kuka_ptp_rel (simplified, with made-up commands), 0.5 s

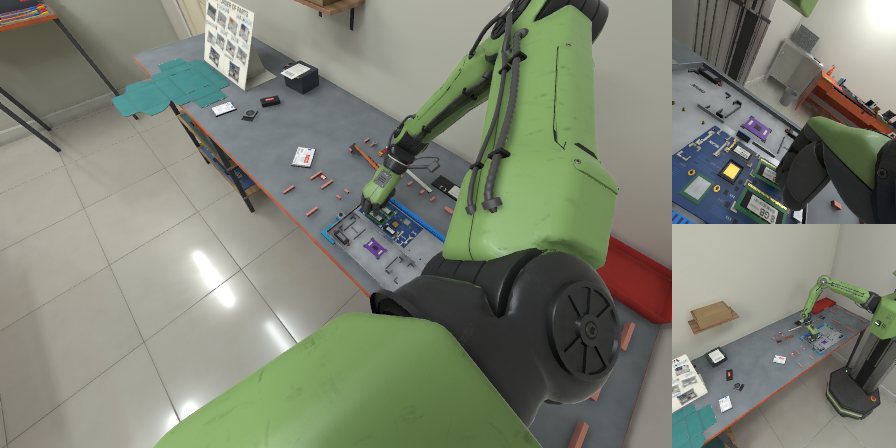R joints -62 128 94 48 37, 367 -336 37, -2 4 -100, -21 98 4, 0, tips 23 45 83, 17 48 125, 6 44 75, -10 40 67. Torso joints 662. Base. Camera 108 -36 601, 44 -27 -86, -53 -85 0

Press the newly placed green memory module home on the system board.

PTP_REL {A1 -0.05, A2 -0.16, A3 -0.71, A4 0.71, A5 -0.13}
SET_thumb({thumb_x -2.1, thumb_y -0.5, thumb_z -2.7})
